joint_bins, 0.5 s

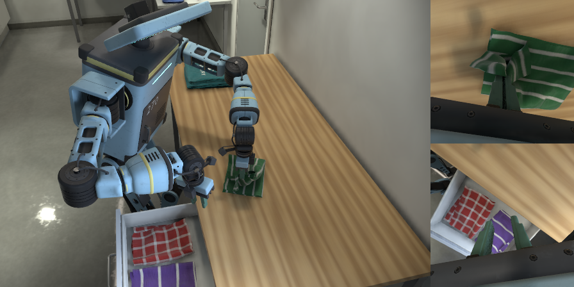R joints 96 74 -88 121 87 -78 -34, 393 -337 981, 7 12 -99, 98 -17 5, 31. L joints 98 -1 -110 71 -91 69 81, 472 -46 859, 1 1 -100, -13 99 1, 2. Torso joints 487. Base. Camera 689 -1074 1893, -24 73 -64, 95 31 0

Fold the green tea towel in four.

128 128 128 128 128 128 128 72 126 125 127 127 126 127 131 6 128 128 128 128
